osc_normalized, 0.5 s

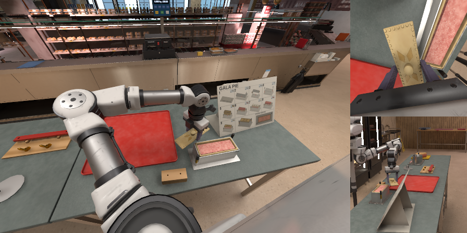R 552 -249 977, 1 -1 -100, -96 -28 0, 61. Base. Camera 247 -31 1439, 67 -27 -69, -37 -93 0

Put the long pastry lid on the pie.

[-0.487, -0.463, 0.048, 0.000, 0.002, -0.660, -0.08, 0.000, 0.000, 0.000]
